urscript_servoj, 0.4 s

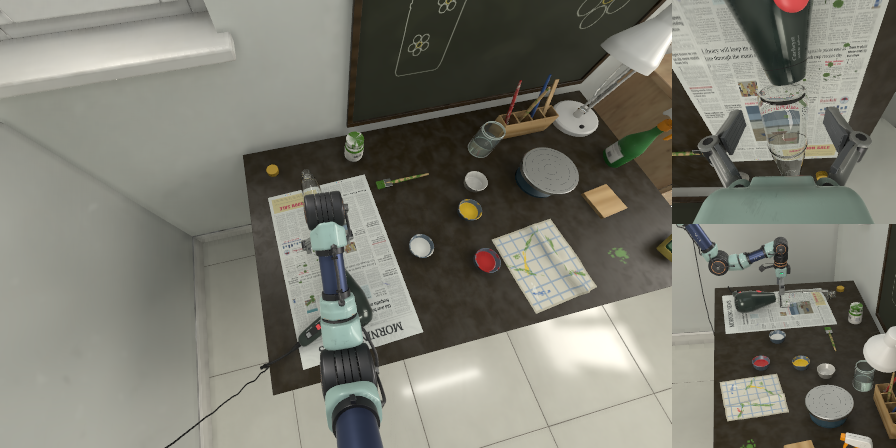R joints 5 21 91 0 -113 -5, 455 -38 102, 0 0 -100, -1 100 0, 96. Torso joints 277. Base. Camera 254 -13 784, 35 -8 -93, -23 -97 0
servoj([0.0830, 0.3742, 1.5886, -0.0005, -1.9661, -0.0941])
rq_move(0)
set_torso([0.277])
set_base([0.000, 0.000, 0.0000])

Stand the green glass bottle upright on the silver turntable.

servoj([0.0641, 0.6189, 1.1951, -0.0029, -1.8141, -0.1088])
